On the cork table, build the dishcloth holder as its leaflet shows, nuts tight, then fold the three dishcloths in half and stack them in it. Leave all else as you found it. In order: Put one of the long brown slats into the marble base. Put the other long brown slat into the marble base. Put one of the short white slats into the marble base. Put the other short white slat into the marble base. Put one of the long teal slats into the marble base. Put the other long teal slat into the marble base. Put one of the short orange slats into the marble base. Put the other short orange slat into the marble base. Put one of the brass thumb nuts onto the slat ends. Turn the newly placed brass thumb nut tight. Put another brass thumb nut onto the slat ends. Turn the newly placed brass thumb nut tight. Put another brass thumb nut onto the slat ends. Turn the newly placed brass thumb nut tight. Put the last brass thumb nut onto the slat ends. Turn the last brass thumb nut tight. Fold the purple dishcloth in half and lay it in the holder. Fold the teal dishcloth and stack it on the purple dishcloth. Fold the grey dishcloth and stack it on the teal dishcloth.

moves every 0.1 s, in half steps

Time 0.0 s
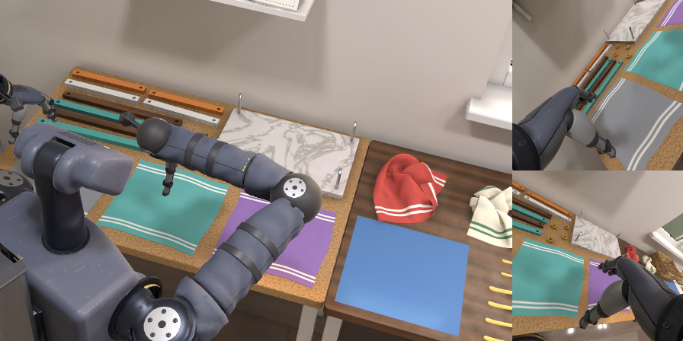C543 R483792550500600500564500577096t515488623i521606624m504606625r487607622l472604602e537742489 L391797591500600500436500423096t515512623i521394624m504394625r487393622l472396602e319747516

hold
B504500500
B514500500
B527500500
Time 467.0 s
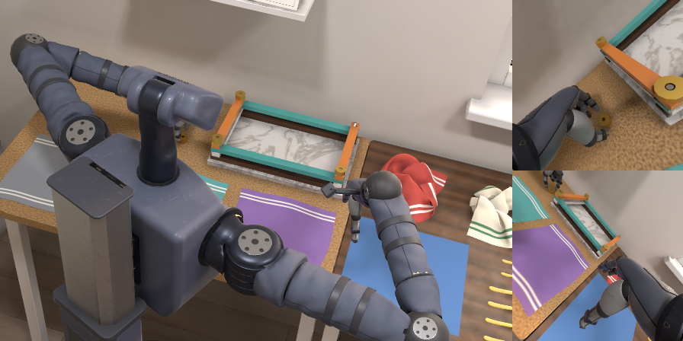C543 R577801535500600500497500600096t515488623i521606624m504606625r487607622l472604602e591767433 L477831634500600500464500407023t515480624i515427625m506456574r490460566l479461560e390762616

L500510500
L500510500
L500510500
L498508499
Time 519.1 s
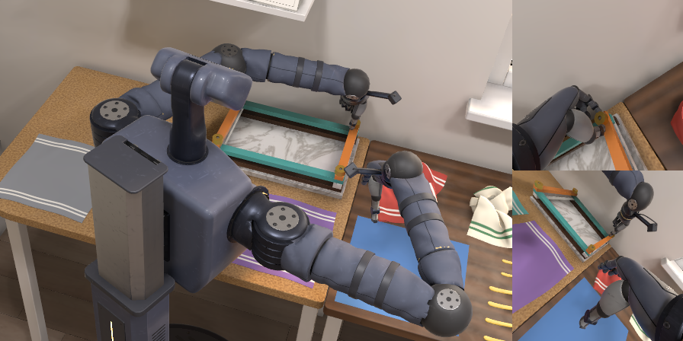C543 R590801550500600500496500600096t515488623i521606624m504606625r487607622l472604602e604767449 L592817638500600500471500404011t511471624i517436625m507455570r490459562l478459556e504763620

Lt499481495i503518494
Lt500480495i503518494
Lt501480496i502519494
hold
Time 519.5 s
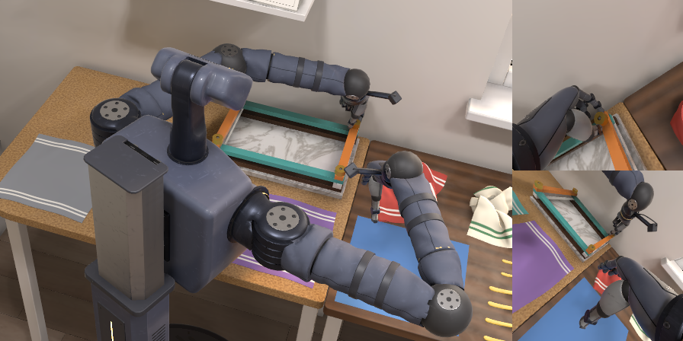C543 R590801550500600500496500600096t515488623i521606624m504606625r487607622l472604602e604767449 L592817638500600500471500404006t504468624i525438625m507455570r490459562l478459556e504763620

Lt504481497i499518495
Lt497498500i502503500
Lt496500500i503501500
L499502502t495502500i504499499
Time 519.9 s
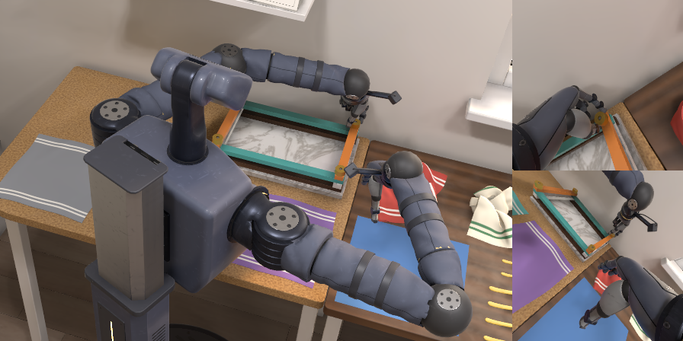C543 R590801550500600500496500600096t515488623i521606624m504606625r487607622l472604602e604767449 L592817638500600500471500404003t500466624i529440626m507455570r490459562l478459556e504763620

Lt498503500i502498499
Lt504507500i497495500
Lt511508500i490492500
Lt515508500i486493500
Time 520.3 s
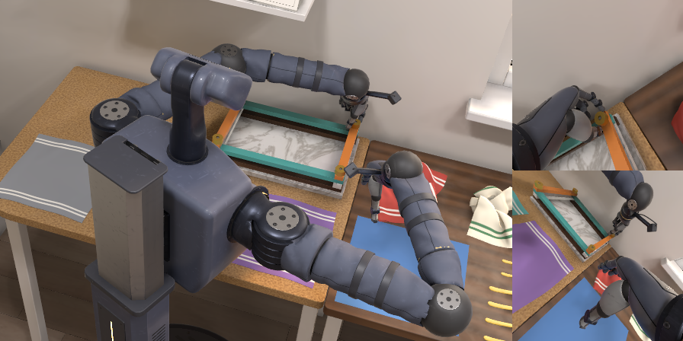C543 R590801550500600500496500600096t515488623i521606624m504606625r487607622l472604602e604767449 L592817638500600500471500404013t505473624i524434625m507455570r490459562l478459556e504763620

Lt512503500i488498500
Lt509495499i494506499
Lt508486498i499515497
Lt508481496i502518495
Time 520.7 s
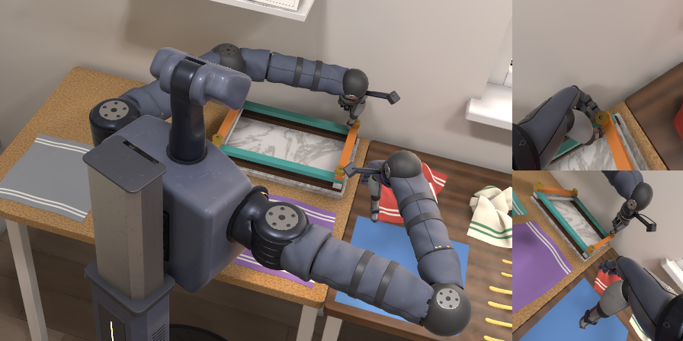C543 R589801550500600500496500600096t515488623i521606624m504606625r487607622l472604602e604767449 L592817639500600500471500404009t510470623i515437625m507455570r490459562l478459556e503763620

Lt505483496i503516495
Lt502485496
Lt502485496i504515495
Lt502484496i504516495
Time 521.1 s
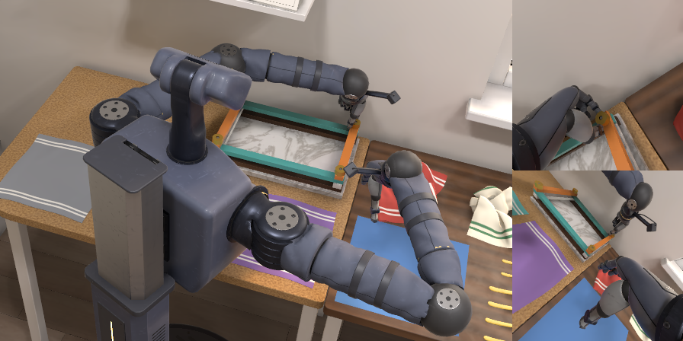C543 R589801550500600500496500600096t515488623i521606624m504606625r487607622l472604602e604767449 L592817639500600500471500404007t507469623i518437625m507455570r490459562l478459556e503763620

Lt502483497
Lt503483497i502517495
Lt504483497
Li500517495
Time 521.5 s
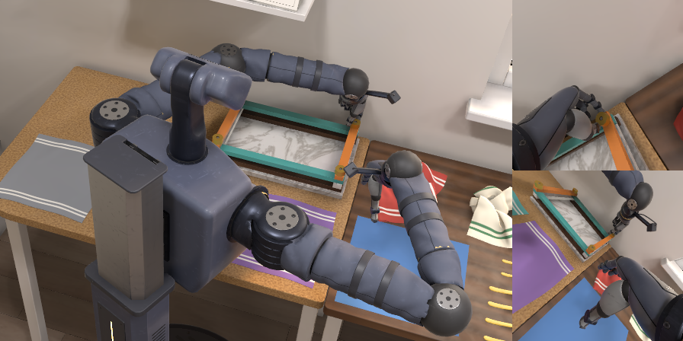C543 R589801550500600500496500600096t515488623i521606624m504606625r487607622l472604602e604767449 L592817639500600500472500404001t502463623i524439625m507455570r490459562l478459556e504763620

Lt506485497i499517494
Lt498503501i505502499
Lt496508502i506499500
Lt496509502i504498500
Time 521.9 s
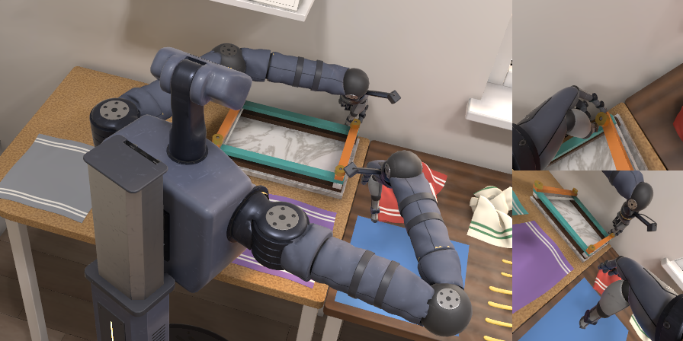C543 R590801550500600500496500600096t515488623i521606624m504606625r487607622l472604602e604767449 L592817639500600500471500404001t498464623i531440625m507455570r490459562l478459556e504763620

Lt502509501i499495500
Lt508509501i492493500
Lt514509500i487492500
Lt514506500i487495500
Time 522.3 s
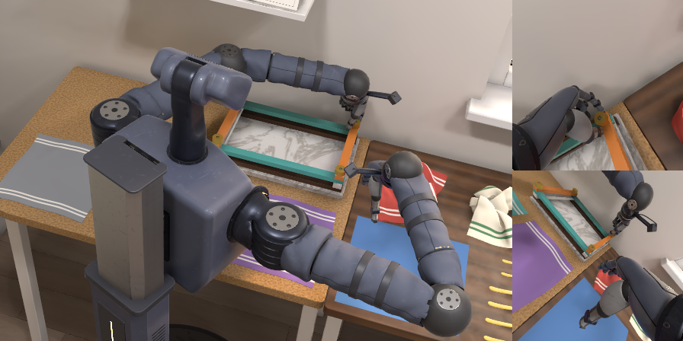C543 R590801550500600500496500600096t515488623i521606624m504606625r487607622l472604602e604767448 L592817638500600500471500404015t505474624i521432625m507455570r490459562l478459556e504763620

Lt511499499i492503499
Lt509489498i497512497
Lt508482497i501518496
Lt505482497i502516496
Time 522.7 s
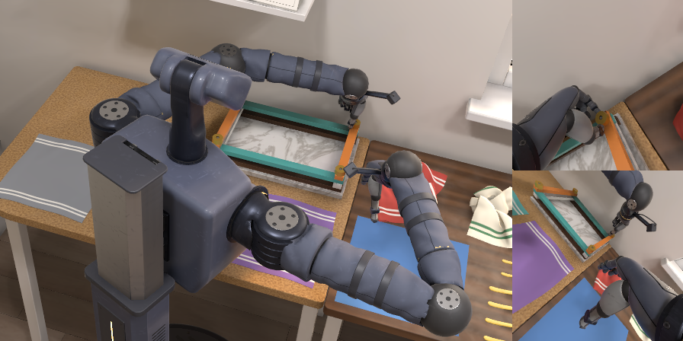C543 R589801550500600500496500600096t515488623i521606624m504606625r487607622l472604602e604767449 L592817639500600500471500404008t510470623i515437625m507455570r490459562l478459556e503763620

Li503515496
Lt502485496
Lt502484496i504516495
Lt502483496i504516495
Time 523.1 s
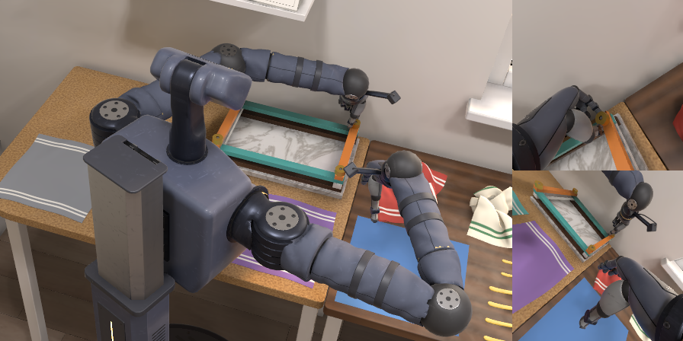C543 R589801550500600500496500600096t515488623i521606624m504606625r487607622l472604602e604767449 L592817639500600500471500404007t507468623i518438625m507455570r490459562l478459556e504763620

Li504516494
Lt504483497i503517495
Lt504483497i501518494
hold
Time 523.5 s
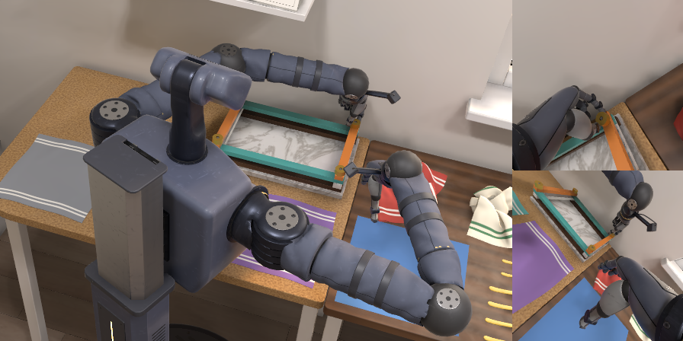C543 R589801550500600500496500600096t515488623i521606624m504606625r487607622l472604602e604767449 L592817639500600500472500404000t502462623i527440625m507455570r490459562l478459556e504763620

Lt498501501i503503500
L503500492t497505501i504500500
Lt495508502i504498500
Lt499508501i501496499
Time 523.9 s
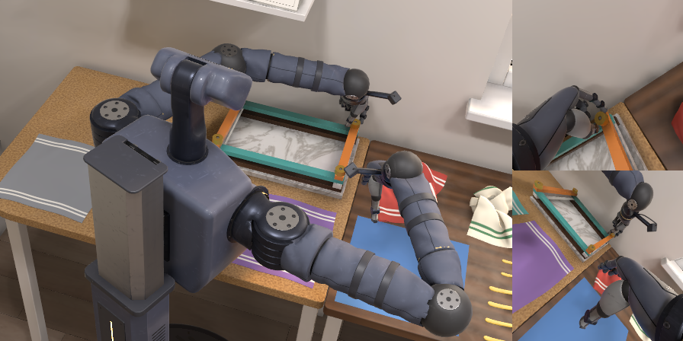C543 R590801550500600500496500600096t515488623i521606624m504606625r487607622l472604602e604767449 L592817638500600500471500404004t498467624i531439625m507455570r490459562l478459556e504763620

Lt505508501i494494500
Lt512508500i488493500
Lt515507500i486494500
Lt512502499i490499499
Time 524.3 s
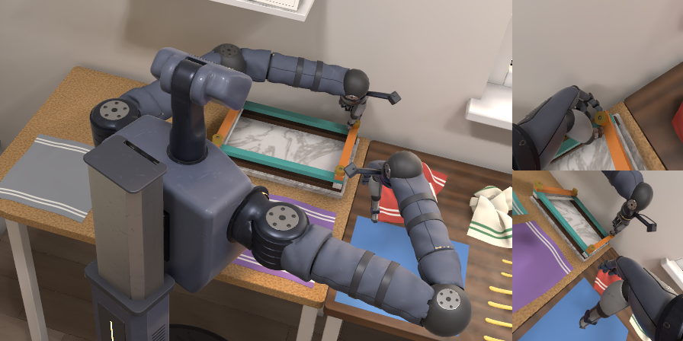C543 R589801550500600500496500600096t515488623i521606624m504606625r487607622l472604602e604767449 L592817638500600500471500404016t506474624i518432625m507455570r490459562l478459556e504763620

Lt510493498i496508498
Lt509485497i500516497
Lt509481496i502517496
Lt504483497i502516496
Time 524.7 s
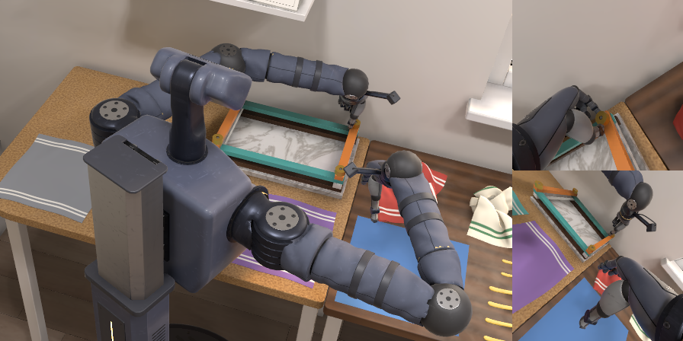C543 R589801550500600500496500600096t515488623i521606624m504606625r487607622l472604602e604767449 L591817639500600500471500404008t510470623i516437625m507455570r490459562l478459556e503763620

Li503515495
Lt502485497i504515495
Lt502484496i504516494
Lt502483496i504516494
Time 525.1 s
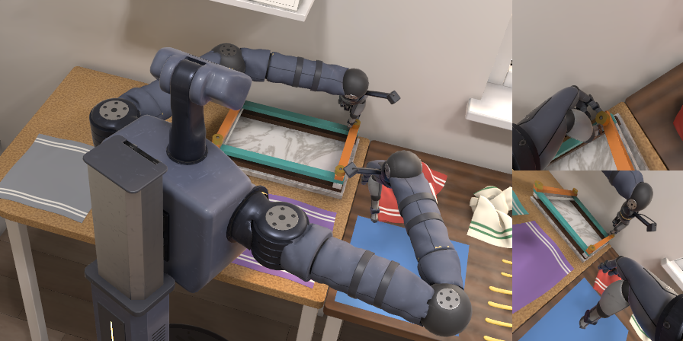C543 R589801550500600500496500600096t515488623i521606624m504606625r487607622l472604602e604767449 L591817639500600500472500404006t507468623i519438625m507455570r490459562l478459556e503763620

Lt502483496i503517494
Lt503483497i502517495
Lt504483497i500518494
hold
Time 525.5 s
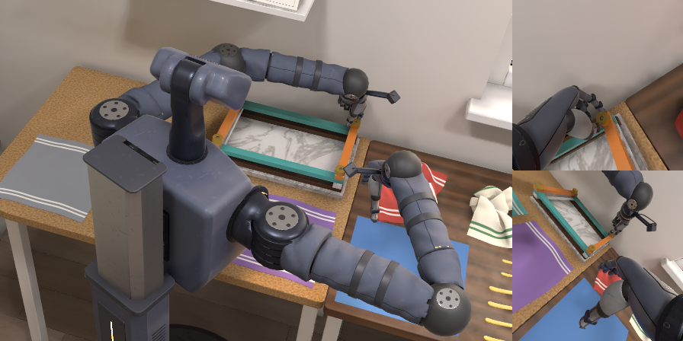C543 R589801550500600500496500600096t515488623i521606624m504606625r487607622l472604602e604767449 L591817639500600500472500404000t504463623i527440625m507455570r490459562l478459556e503763620

Lt496502501i504501500
Lt494505501i504499500
Lt496506501i503497500
Lt502508500i497496500
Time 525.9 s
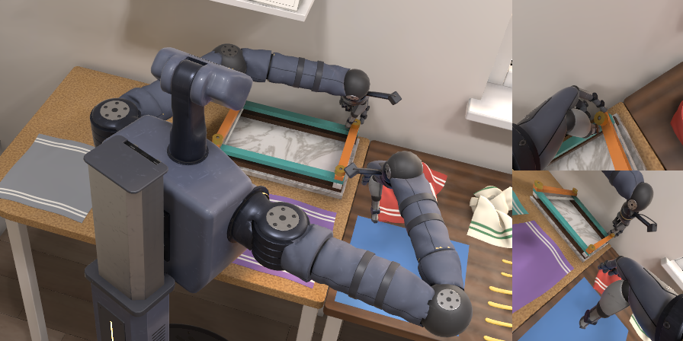C543 R590801550500600500497500600096t515488623i521606624m504606625r487607622l472604602e604767449 L592817638500600500471500404005t499467624i531438625m507455570r490459562l478459556e504763620

Lt509508500i491493500
L499500502t514508500i486493500
Lt513504499i488497499
Lt510497499i493504499
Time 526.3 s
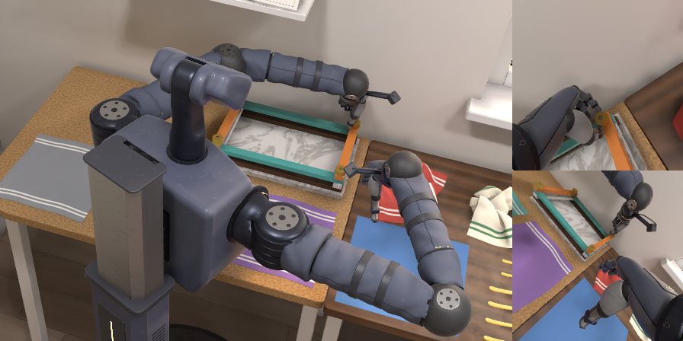C543 R589801550500600500496500600096t515488623i521606624m504606625r487607622l472604602e604767449 L592817639500600500471500404016t507475623i517432625m507455570r490459562l478459556e504763620

Lt509488498i499513497
Lt508482497i501518496
Lt505482496i503517495
hold
hold
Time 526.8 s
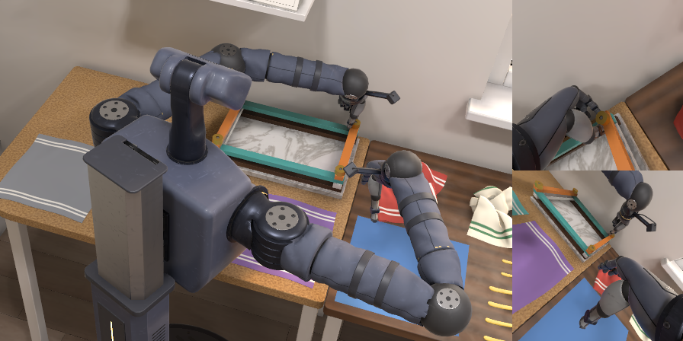C543 R589801550500600500496500600096t515488623i521606624m504606625r487607622l472604602e604767449 L591817639500600500471500404008t508469623i517437625m507455570r490459562l478459556e503763620

Lt504485496
Li503515495
Lt503485497
Li503515495
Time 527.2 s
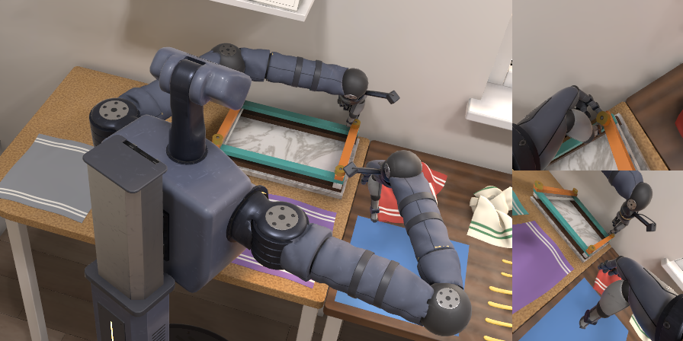C543 R589801551500600500496500600096t515488623i521606624m504606625r487607622l472604602e604767449 L591817639500600500472500404003t506465622i519438625m507455570r490459562l478459556e503763620

Lt504487497i502515495
hold
Lt502506501i502499500
Lt501509501i503495500
Lt501510501i503495500
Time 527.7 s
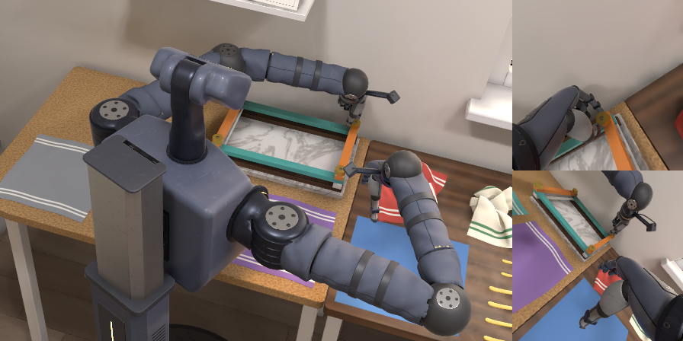C543 R589801550500600500496500600096t515488623i521606624m504606625r487607622l472604602e604767449 L592817639500600500471500404007t505468623i522436625m507455570r490459562l478459556e504763620

Lt503507501i500496500
Lt505504501i496497500
Lt507502501i493498500
R499500502 L499500502t507502500i493498500
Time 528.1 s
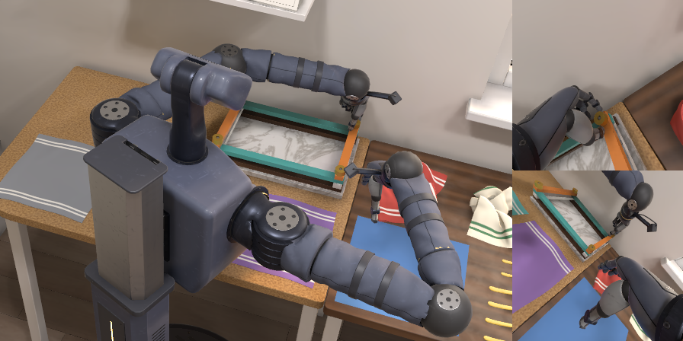C543 R590801550500600500497500600096t515488623i521606624m504606625r487607622l472604602e604767448 L592817638500600500471500404017t509475624i520432625m507455570r490459562l478459556e504763620

Lt506497500i496503500
Lt503490498i499510498
Lt502482496i501517496
Lt498482496i502518495
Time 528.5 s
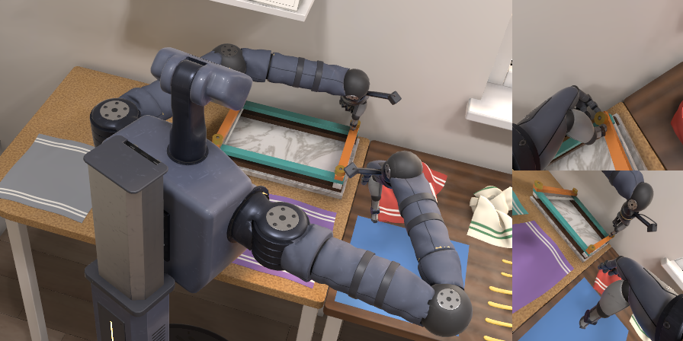C543 R590801550500600500496500600096t515488623i521606624m504606625r487607622l472604602e604767449 L592817638500600500471500404012t514472624i516435625m507455570r490459562l478459556e504763620

hold
hold
Li503517495
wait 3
Li503517495
Lt499483495
Lt499500500i501501500
Lt499502500i500498500
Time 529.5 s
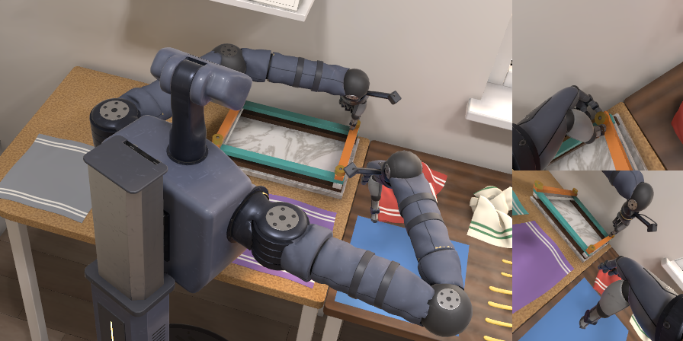C543 R589801550500600500496500600096t515488623i521606624m504606625r487607622l472604602e604767449 L592817638500600500471500404012t513472624i518435626m507455570r490459562l478459556e504763620

Lt499505500i500496500
hold
Lt500503500i499498500
Lt501502500i498499500
Lt502501500
Lt502499500i498501500
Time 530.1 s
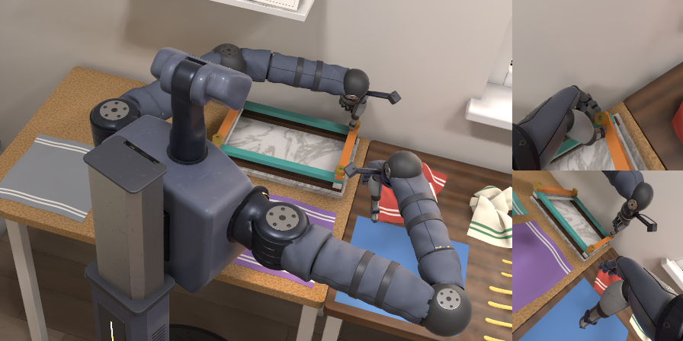C543 R589801550500600500496500600096t515488623i521606624m504606625r487607622l472604602e604767449 L592817638500600500471500404017t513475624i516431626m507455570r490459562l478459556e504763620

Lt503493499i500507499
Lt502485497i501515496
Lt502481496i502518495
Lt498483496i502518495
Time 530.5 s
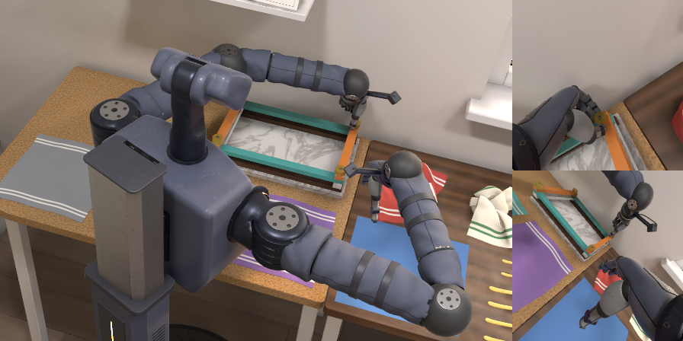C543 R589801550500600500496500600096t515488623i521606624m504606625r487607622l472604602e604767449 L592817638500600500471500404011t514471624i515435625m507455570r490459562l478459556e504763620

Li503517495
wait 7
Lt503487496i502514496
Lt501496499i501505499
Lt501504500i501497500
Lt500505500i501496500
Li500497500
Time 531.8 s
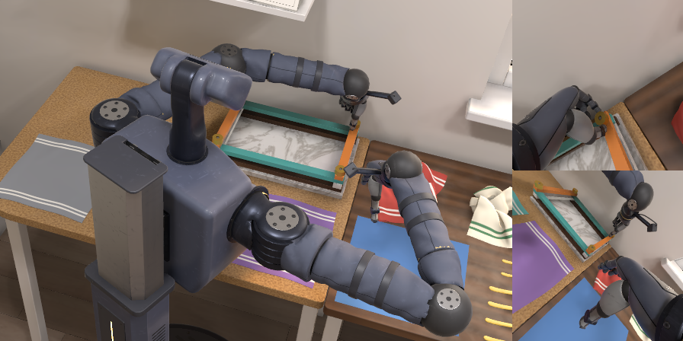C543 R589801550500600500496500600096t515488623i521606624m504606625r487607622l472604602e604767449 L592817638500600500471500404015t514474624i517433625m507455570r490459562l478459556e504763620

Li499498500
Lt501501500
Lt500499500
Lt501500500m500500502r500500501
Li499500500m499501505r500500502l500500501
Lt501501501l500500502
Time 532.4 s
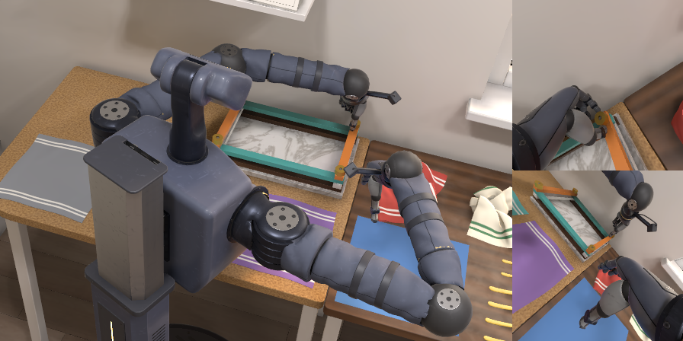C543 R589801550500600500496500600096t515488623i521606624m504606625r487607622l472604602e604767449 L592817638500600500471500404017t514475624i516431625m507456572r490459563l478459556e504763620

L500500500t501501501m500500502r500500502
L500496500t502501501m500500501l500501501
L500492500r500501501
L500486500t501500500r500501501
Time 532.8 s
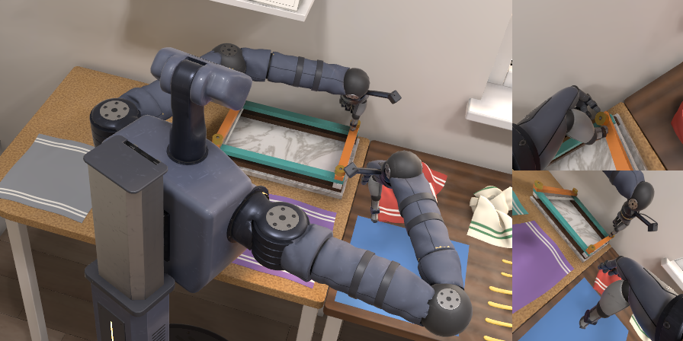C543 R590801550500600500496500600096t515488623i521606624m504606625r487607622l472604602e604767449 L592816638500600500471500404018t515476625i515431626m506456574r490459565l478460558e504763620

L500482497l501501501
L498484496t499500500r500500501
L496486492
L494492485
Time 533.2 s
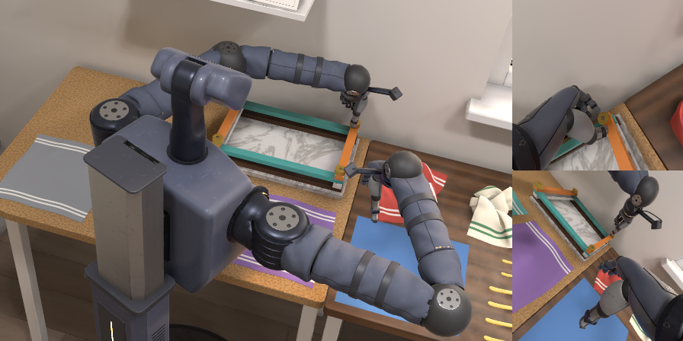C543 R590801550500600500496500600096t515488623i521606624m504606625r487607622l472604602e604767449 L592813637500600500471500404017t515476625i515431626m506457574r490460566l479461559e503761620

L495496481l500500501
L495498483
L496498489
hold
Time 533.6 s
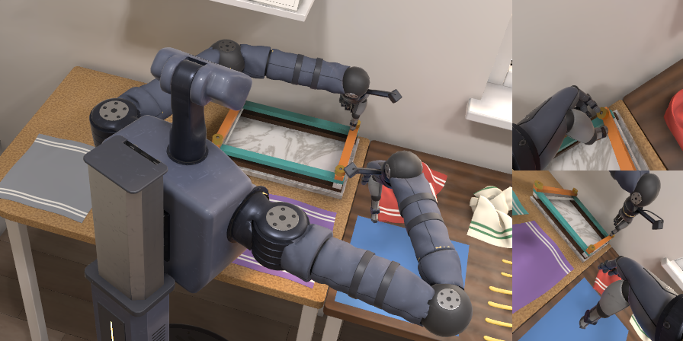C543 R590801550500600500496500600096t515488623i521606624m504606625r487607622l472604602e604767449 L591813634500600500471500404018t515476625i515431626m506457574r490459566l478461560e503761620

hold
hold
Lt500502500i500497501m500500502
Lt500510501i501487502m499498515
Lt500523501i504477501m498481538
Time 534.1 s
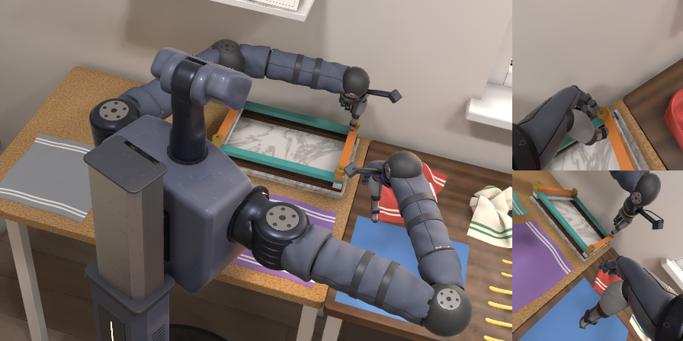C543 R589801550500600500496500600096t515488623i521606624m504606625r487607622l472604602e604767449 L591812634500600500471500404027t515481625i516422627m506457583r490459566l478461560e503761620

Lt501528500i506475500m499458547
Lt501523498i505481498m499447534
Lt500516497i505488498m502459514
Li503492498m502479502
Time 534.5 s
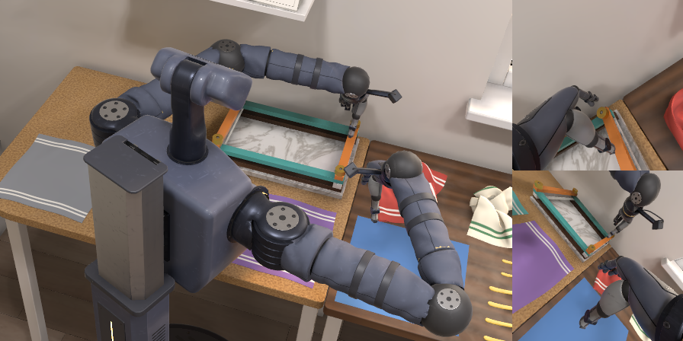C543 R590801550500600500496500600096t515488623i521606624m504606625r487607622l472604602e604767449 L591813634500600500471500404092t515509624i522400626m505403626r490459566l478461560e503761620

Lm502487500
hold
Lt500493501i501503500m500505499
Lt500489501i501512500m500511499
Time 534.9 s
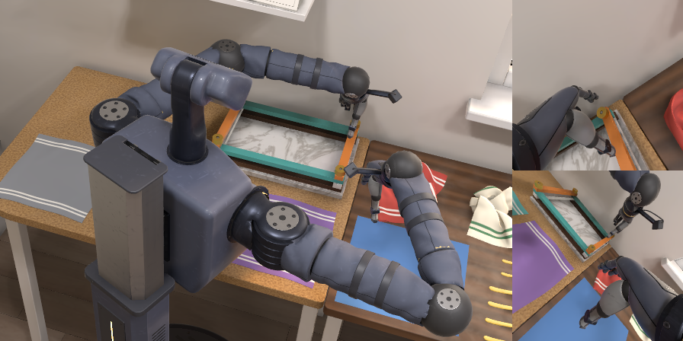C543 R590801550500600500496500600096t515488623i521606624m504606625r487607622l472604602e604767449 L591813634500600500471500404094t515508624i523399626m507399625r490459566l478461560e503761620

Lt500485501m500511500
Lt500488500i500507499m500513500
Lt500488500i500508499m500512500
Lt500487500i500512500m500512500
